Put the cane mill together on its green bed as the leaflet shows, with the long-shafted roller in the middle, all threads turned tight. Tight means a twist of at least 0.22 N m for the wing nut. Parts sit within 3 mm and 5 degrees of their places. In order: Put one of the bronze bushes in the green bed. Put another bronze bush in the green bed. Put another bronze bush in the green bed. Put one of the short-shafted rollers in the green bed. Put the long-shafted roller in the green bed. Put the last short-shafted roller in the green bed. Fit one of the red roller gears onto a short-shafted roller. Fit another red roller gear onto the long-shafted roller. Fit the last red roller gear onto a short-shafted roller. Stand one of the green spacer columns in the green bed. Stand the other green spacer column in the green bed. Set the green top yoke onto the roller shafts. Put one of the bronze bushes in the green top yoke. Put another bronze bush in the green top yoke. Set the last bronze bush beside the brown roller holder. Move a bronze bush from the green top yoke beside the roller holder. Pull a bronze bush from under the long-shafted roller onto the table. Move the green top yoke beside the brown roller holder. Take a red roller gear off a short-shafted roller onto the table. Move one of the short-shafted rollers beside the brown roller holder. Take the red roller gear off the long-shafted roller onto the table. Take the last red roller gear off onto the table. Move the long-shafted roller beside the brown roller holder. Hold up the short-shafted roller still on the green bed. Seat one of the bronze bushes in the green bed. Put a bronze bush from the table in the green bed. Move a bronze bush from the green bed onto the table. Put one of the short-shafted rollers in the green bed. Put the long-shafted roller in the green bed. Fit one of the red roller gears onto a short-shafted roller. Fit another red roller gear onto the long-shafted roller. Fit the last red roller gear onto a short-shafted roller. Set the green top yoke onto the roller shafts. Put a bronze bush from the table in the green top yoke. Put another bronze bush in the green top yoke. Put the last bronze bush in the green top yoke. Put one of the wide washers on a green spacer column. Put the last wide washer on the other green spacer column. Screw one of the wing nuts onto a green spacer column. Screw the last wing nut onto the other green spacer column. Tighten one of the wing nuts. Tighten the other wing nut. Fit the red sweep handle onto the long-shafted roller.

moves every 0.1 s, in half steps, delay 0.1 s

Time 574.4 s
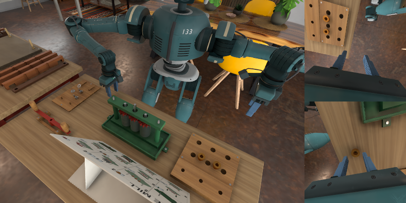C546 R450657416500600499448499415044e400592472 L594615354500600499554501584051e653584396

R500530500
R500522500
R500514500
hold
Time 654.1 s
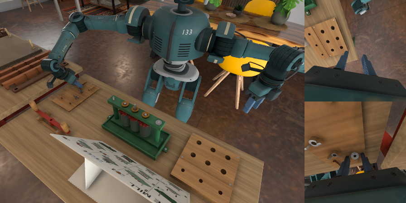C546 R395664439525588540415500553033e401592485 L594615355500600499589501546041e653585396

hold
R500500500500500500467
hold
hold
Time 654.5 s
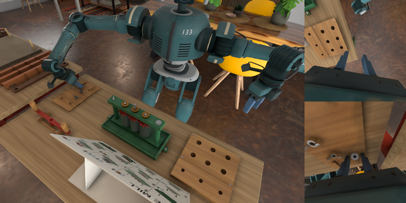C546 R395665439525588540415500553030e401592486 L594615355500600499589501546041e653585396

hold
hold
hold
R500488500
R502476498
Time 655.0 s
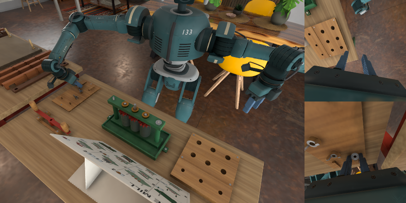C546 R395665439525588540415500553023e401592486 L594615355500600499589501546041e653585396

R502468496498498500500
R506466494494498502500
R515466485490498504500
R527464473490496504500
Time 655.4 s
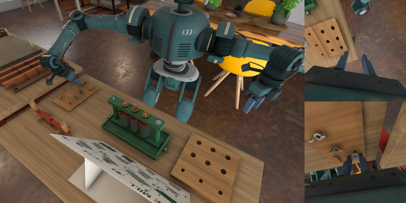C546 R396659438524589538415500553023e401590488 L594615355500600499589501546041e653585396

R543460458488492502500
R558454446486490503500
R566450440486490503500
R568450438488488502500
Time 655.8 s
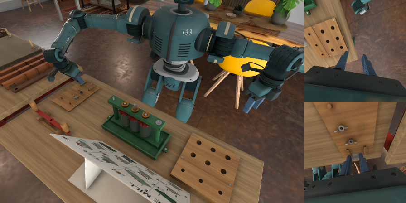C546 R405650430519593531412502548023e401589487 L594615355500600499589500546041e653585396

R570452437490488502500
R572452435490490502500e494488444
R572452435488490502500e496486440
R572454435488490500500e502486434
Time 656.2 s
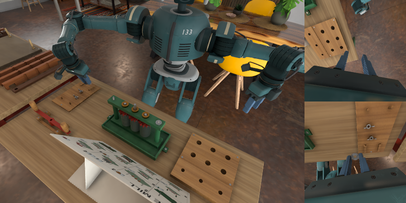C546 R420639417514596524408504540023e400588477 L594615355500600499589500546041e653585396

R572456435490488502500e503486430
R572456435490488502500e509482422
R574458435490488502500e513482421
R574460433490488502500e519478419
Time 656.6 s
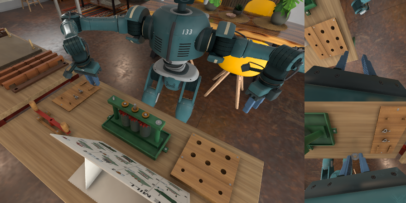C546 R436629403511598518405505531023e401584462 L594615355500600499589500546041e653585396

R570466435488488504500e525480419
R568472438488488504500
R560478444488490504500
R552486452488492504500
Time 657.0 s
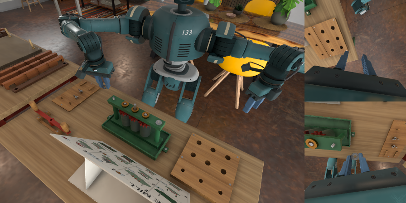C546 R451621389506599511403504522023e406580444 L594615355500600499589501546041e653585395

R541494463488492506500
R529502473490494506500
R515506483492496504500
R506506492492498502500
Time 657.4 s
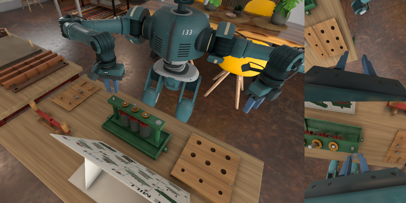C546 R460620380501600503401501516023e411578434 L594615355500600499589501546041e653585396

R502504496
hold
hold
hold
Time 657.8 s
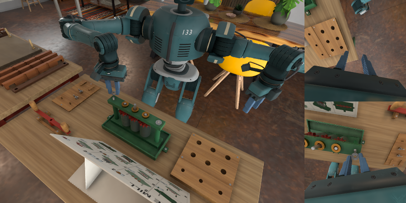C546 R461621379500600499401500515023e411578434 L594615355500600499589501546041e653585396

hold
R500500500500500502500
hold
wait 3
R498502496
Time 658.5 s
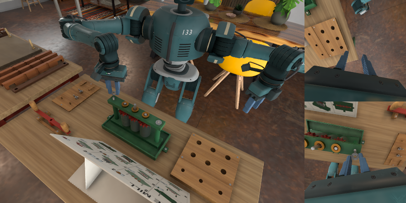C546 R461621379499600499401500516023e412578434 L594615355500600499589501546041e653585396

R496504492
R496506492500500502500
R498506494
R500508496
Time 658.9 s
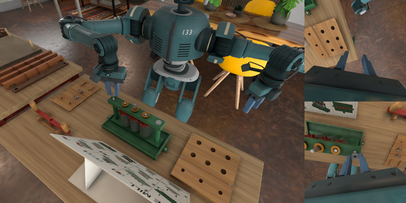C546 R461621378499600499401499516023e412578433 L594615355500600499589501546041e653585396

R500510498
R500512500
R500510500500492500500
R498506500502478500500
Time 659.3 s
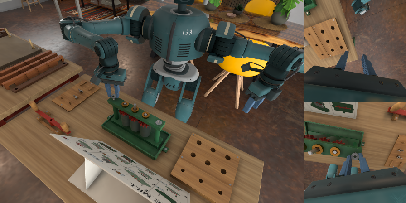C546 R461624377499600499401499515023e412579433 L594615355500600499589501546041e653585396

R498504500502468500500
R500506500500466500500
R500508500500470500500
R500508500500482500500
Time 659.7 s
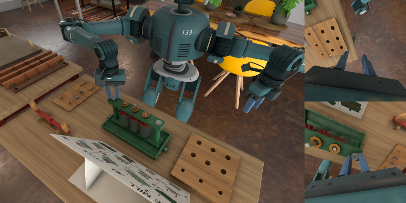C546 R460625377498600500400498492023e412580433 L594615355500600499589501546041e653585396

R500508500500492500500
R500510500
R500510500
R500508500
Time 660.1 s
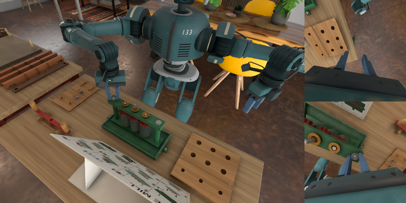C546 R460627377498600500401498486023e412581433 L594615355500600499589501546041e653585396

R500506500
hold
hold
R500500500
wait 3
R500500500500500500512
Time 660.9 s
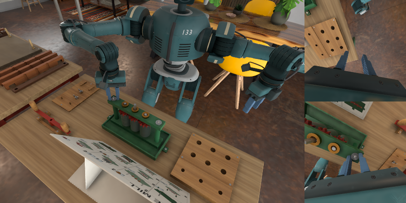C546 R460627377498600500401498486023e412582433 L594615355500600499589501546041e653585396

hold
hold
hold
R500498500
R500488500
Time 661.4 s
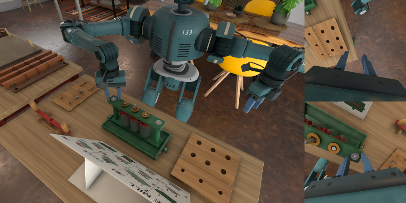C546 R460627377498600500401498486035e412582433 L594615355500600499589501546041e653585396

R498478502500500500517
R494474504
R488476506500504500500
R476484513500508500500
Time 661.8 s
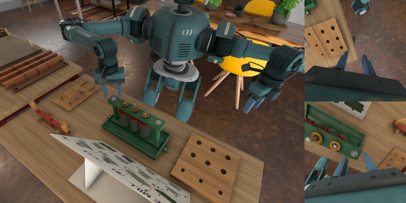C546 R460623378498600500401498486051e412580433 L594615355500600499589501546041e653585396

R467494519500510500500
R455504526500512500500
R447512532500516500500
R439522538500518500500
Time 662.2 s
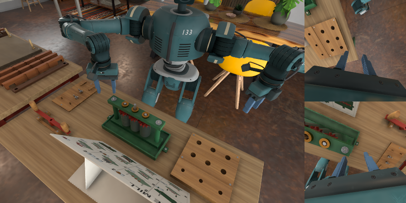C546 R451622382498600500400498495052e408580440 L594615355500600499589501546041e653585396

R431530540500518500500
R424538545500520500500
R420542547500520502500
R420546547500520502500
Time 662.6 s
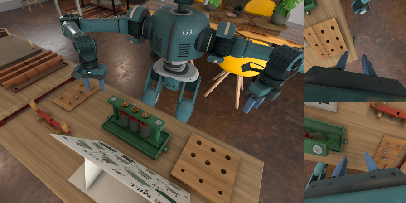C546 R436629391498600500400498510052e402584455 L594615355500600499589501546041e653585396

R420548547500520500500
R420550547498520500500
R422552547498520500500
R422552547500522500500
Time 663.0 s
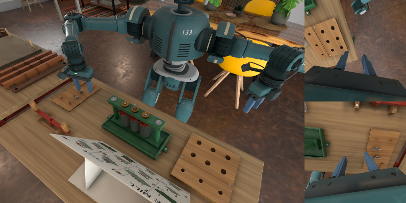C546 R419640402498600499403499525052e400588472 L594615355500600499589501546041e653585396

R424552545500522502500
R429550543500520502500
R441542536500516500500
R459532525500512500500
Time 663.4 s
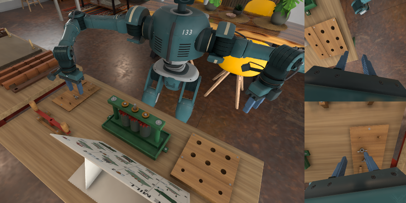C546 R403651411498600499408498539052e401589485 L594615355500600499589501546041e653585396

R477522515500508500500
R488514506
R494510502
R498504500
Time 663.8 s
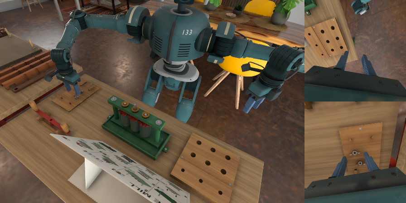C546 R398655414498600499410499544052e401590488 L594615355500600499589501546041e653585396

hold
hold
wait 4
R502508500
R506516500
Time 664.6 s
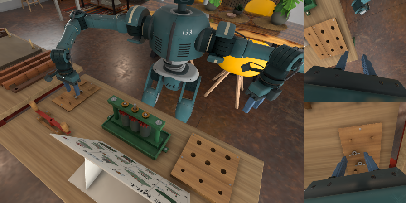C546 R398656414498600499410499544052e401590488 L594615355500600499589501546041e653585396

R506528502500502500500
R504534502
R502530502
R500522500
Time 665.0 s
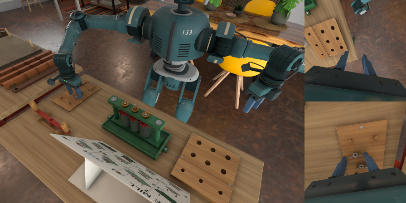C546 R399662414498600499410499545052e401591488 L594615355500600499589501546041e653585396

R500514500
R500508500
hold
hold
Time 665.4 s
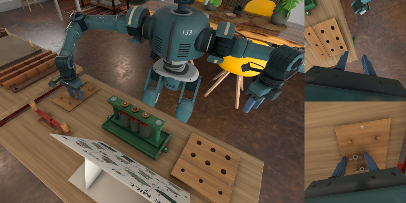C546 R399664414498600499410499545052e401592487 L594615355500600499589501546041e653585396

R500500500500500502460
R500500500500500502460
R500500500500500500460
R500500500500500500460
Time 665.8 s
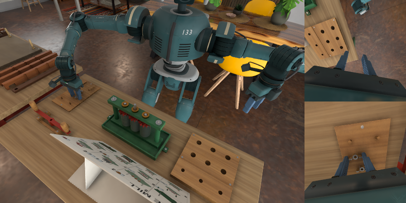C546 R399664414497600499410498545038e401592487 L594615355500600499589501546041e653585396

hold
hold
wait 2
R500488500
R504476500
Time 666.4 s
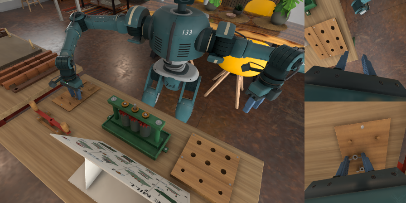C546 R399664414497600499410498545037e401592487 L594615355500600499589501546041e653585396

R510470500
R518468501
R530468501500498498500
R540466501
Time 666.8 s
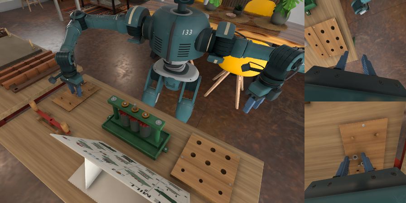C546 R402658414497600499410498544037e401591489 L594615355500600499589501546041e653585396

R548466498500498500500
R558466496500496500500e498490492
R566466492500494500500e495492484
R572466487500494498500e493492474
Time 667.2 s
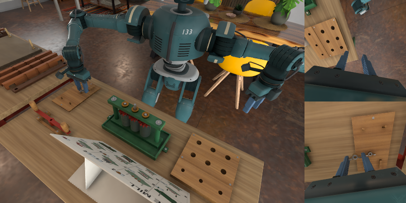C546 R413650414497600499409498542037e401589488 L594614355500600499589501546041e653585396

R576468485500492498500
R577466481502490500500
R579468479502490500500
R579468475500488498500
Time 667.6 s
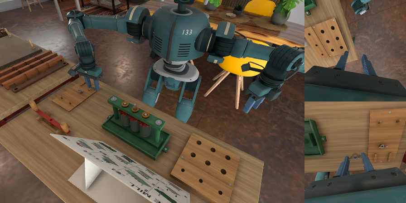C546 R430643410498600499407498536037e400588481 L594615355500600499589501546041e653585396

R577468471500486498500
R577468469500484500500
R579470465500484500500
R577470463500484500500
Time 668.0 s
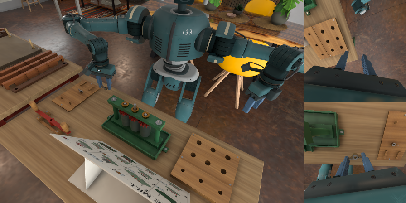C546 R446636404498600499403498526037e400587465 L594615355500600499589500546041e653585396

R575472461500482498500e523480413
R573472457500480500500
R572472455500478500500
R572474453500476500500
